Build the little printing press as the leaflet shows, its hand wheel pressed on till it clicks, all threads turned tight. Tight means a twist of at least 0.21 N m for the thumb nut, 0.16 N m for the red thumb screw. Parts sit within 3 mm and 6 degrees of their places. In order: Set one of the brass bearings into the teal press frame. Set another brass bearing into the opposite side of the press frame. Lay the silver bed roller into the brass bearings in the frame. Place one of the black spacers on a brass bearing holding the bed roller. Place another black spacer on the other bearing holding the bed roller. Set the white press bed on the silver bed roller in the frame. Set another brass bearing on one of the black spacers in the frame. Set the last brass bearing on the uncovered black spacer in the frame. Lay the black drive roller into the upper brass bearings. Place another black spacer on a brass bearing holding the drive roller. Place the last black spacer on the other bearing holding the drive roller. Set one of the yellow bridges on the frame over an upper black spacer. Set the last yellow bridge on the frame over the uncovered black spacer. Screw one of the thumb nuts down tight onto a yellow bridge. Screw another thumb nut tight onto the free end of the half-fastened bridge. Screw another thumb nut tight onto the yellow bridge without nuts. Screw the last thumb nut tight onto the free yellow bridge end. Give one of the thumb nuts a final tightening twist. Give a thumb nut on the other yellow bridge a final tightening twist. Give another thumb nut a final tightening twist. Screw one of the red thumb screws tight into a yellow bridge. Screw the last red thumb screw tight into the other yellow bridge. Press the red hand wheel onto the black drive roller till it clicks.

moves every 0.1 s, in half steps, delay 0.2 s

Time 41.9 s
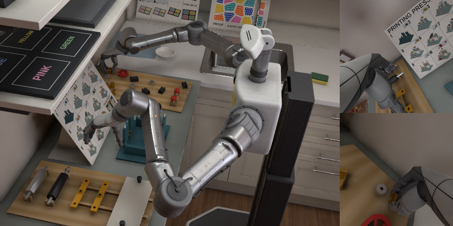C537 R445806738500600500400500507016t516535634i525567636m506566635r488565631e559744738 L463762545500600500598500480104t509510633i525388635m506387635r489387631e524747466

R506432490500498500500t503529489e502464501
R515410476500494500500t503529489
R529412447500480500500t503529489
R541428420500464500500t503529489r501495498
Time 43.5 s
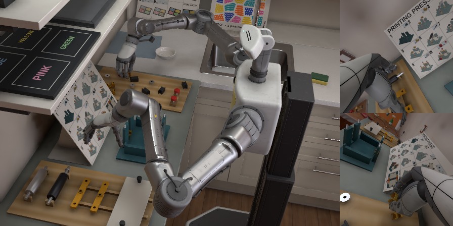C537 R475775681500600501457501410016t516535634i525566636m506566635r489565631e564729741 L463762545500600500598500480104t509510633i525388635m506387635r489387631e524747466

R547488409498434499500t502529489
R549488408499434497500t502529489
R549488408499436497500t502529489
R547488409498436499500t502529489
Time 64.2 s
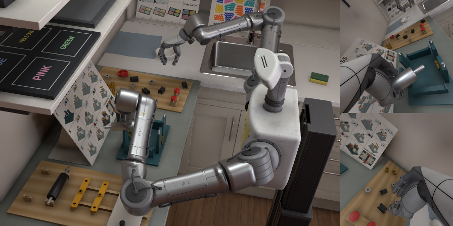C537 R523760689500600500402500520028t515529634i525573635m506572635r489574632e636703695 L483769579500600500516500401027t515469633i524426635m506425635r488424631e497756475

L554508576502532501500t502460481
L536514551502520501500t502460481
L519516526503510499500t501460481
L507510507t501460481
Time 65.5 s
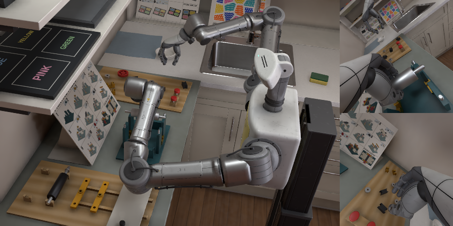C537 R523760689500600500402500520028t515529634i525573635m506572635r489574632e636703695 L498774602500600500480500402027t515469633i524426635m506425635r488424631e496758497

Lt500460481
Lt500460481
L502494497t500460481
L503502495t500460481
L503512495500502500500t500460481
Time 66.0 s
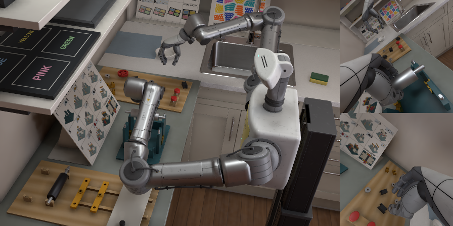C537 R523760689500600500402500520028t515529634i525573635m506572635r489574632e636703695 L498774602500600500480501402027t515469633i524426635m506425635r488424631e496758497

L501526494t500460481
L501538494500502500500t500460481
L501546494t500460481
L503548495t500460481
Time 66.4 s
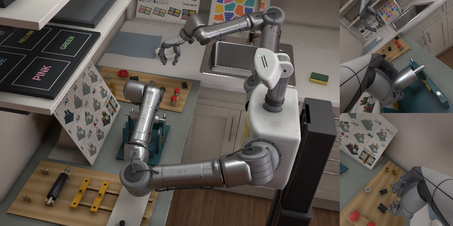C537 R523760689500600500402500520028t515529634i525573635m506572635r489574632e636703695 L498779602501600500479500402027t515469633i524426635m506425635r488424631e496761496

L504548498500500500500t500460481
L504546498t500460481
L502542497t500460481
L502536497t499460481
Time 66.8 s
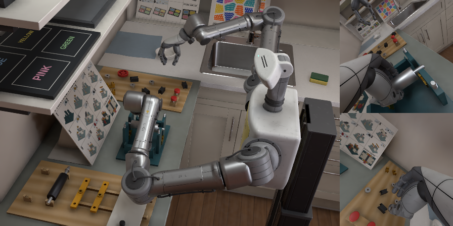C537 R522760689500600500402500520028t515529634i525573635m506572635r489574632e636703695 L498789601501600500479500402027t515469633i524426635m506425635r488424631e498768495

L502528497t499460481
L504520498t499460481
L504510498t499460481
L502508497t499469487i499519494m500510496r501505499
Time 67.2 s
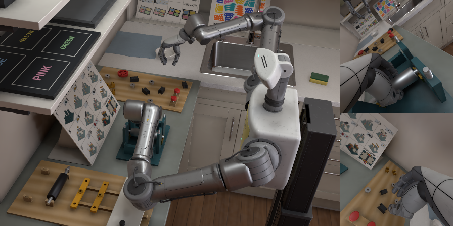C537 R523760689500600500402500520028t515529634i525573635m506572635r489574632e636703695 L498800601501600500479500402027t515469633i524426635m506425635r488424631e500773493

L501502498t499489497i500507499m500503499r500502500
Lt500501500i499500500m500499500r500499500
L502496497i499499500
Li500499500m500499500r500499500
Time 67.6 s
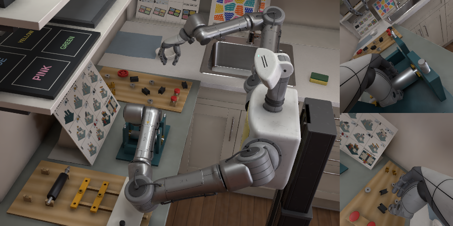C537 R523760689500600500402500520028t515529634i525573635m506572635r489574632e636703695 L498803601501600500479500402028t515469633i525426635m506425635r489424631e501775493

Lt500500499i500499500m500499500r500499500
Lt500502500i500497500m500497500r500497500
Lt499508500i500493500m500494500r500494500
Lt498510500i500492500m500493500r500493500
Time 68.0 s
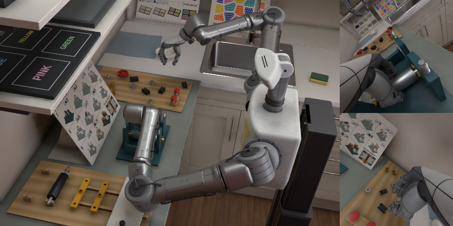C537 R523760689500600500402500520028t515529634i525573635m506572635r489574632e636703695 L498803601501600500479500402033t515472633i524423636m506423635r489422631e501775493

Lt499507500i500496500m500496500r500496500
Li501500500m500499500r500499500
Li500502500m500502500r500502500
Li500502500
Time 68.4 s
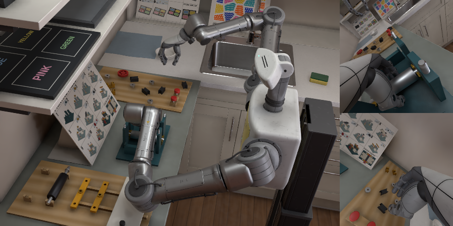C537 R523760689500600500402500520028t515529634i525573635m506572635r489574632e636703695 L498803601501600500479500402049t513481633i525416636m506416635r489416631e501775493

Lm500501500
Lt500499501
R499498497t500498500i500501500m500502500r500501500 L501496498
R491502499500492500500i500502500r500502500 L501482498
R480510502500482500500 L502464497
R465526504500464500500m500501500 L502434497
R452538505502448501500 L501408498
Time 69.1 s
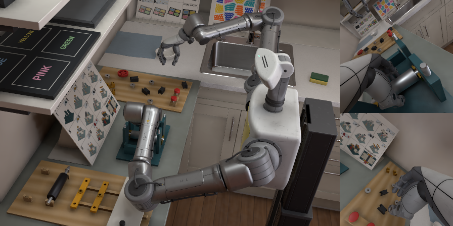C537 R521760689500600500401500516031t515527634i525574635m506574635r489575632e635704696 L498801601501600500479500402047t513480634i525418636m506418635r489417631e501774493

R444548507499438502500 L501388498
R443554509499432502500 L501382494
R444560507502432501500e405556520 L500386474500494500500
R445564505502436501500e400554513 L495396447500486500500
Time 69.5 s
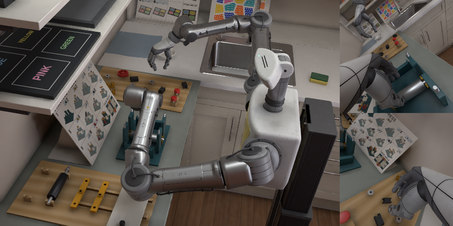C537 R510770691500600499403500477032t515527634i525575635m506575635r489576632e624711700 L498781601501600500479500402046t513480634i525418636m506418635r489417631e497764495

R454566502502450501500e413554507 L492422415498476499500
R468566499502468501500 L489448394498466499500
R487552499502486501500 L490466385501458498500
R497530501502496501500 L491474383500452500500
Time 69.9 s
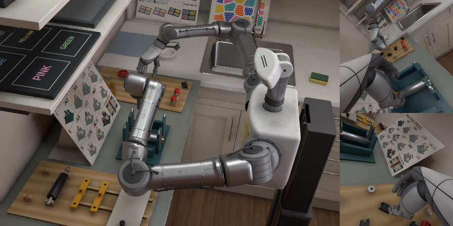C537 R499785693500600499421500439032t515527634i525575635m506575635r489576632e605722703 L496761588500600500492500400046t513480634i525418636m506418635r489417631e495751488

R503512499 L489480382498450499500
L488484384498450499500
L485488384498448499500
L485490384498448499500
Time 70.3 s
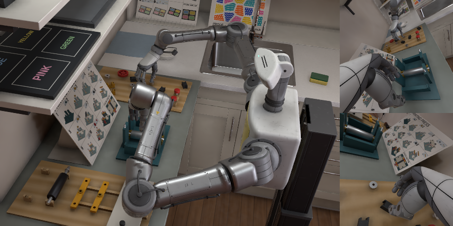C537 R498791693500600500423500436032t515527634i525575635m506575635r489576632e601727703 L494756564500600501527501404046t513480634i525418636m506418635r489417631e499749464

L486492383498448499500
L488492384497446501500
L488492384497446501500
L488494384498448499500e565484418
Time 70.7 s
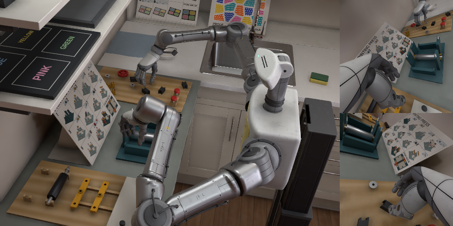C537 R497791693500600500423500436032t515527634i525575635m506575635r489576632e601727703 L491754540500600501561501421046t513480634i525418636m506418635r489417631e509745442

L487498381498450499500
L486500380498450499500
L487504381498452499500
L488508384497456501500
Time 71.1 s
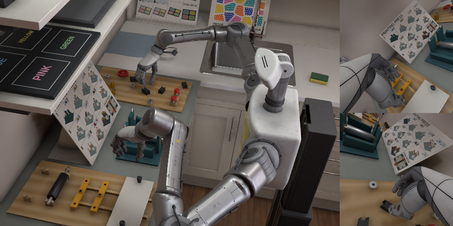C537 R498791693500600500423500436032t515527634i525575635m506575635r489576632e601727703 L488753515500600501586501449046t513480634i525418636m506418635r489417631e524740424

L490516399497466501500
L492522422497476501500
L495526452498486499500
L498524477
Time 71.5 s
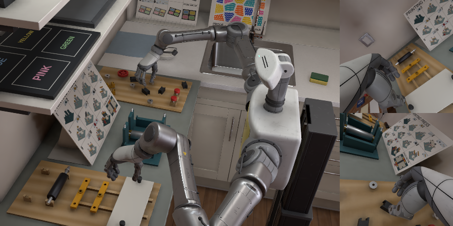C537 R498791693500600500423500436032t515527634i525575635m506575635r489576632e601727703 L485755493500600501597501476046t513480634i525418636m506418635r489417631e543734410

L499514490499498502500
hold
hold
hold
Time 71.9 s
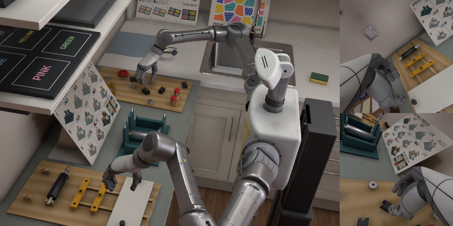C537 R497791693500600500423500436032t515527634i525575635m506575635r489576632e601727703 L484759489500600500598500480046t513480634i525418636m506418635r489417631e550732406

hold
hold
L503500499
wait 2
L503498499
hold
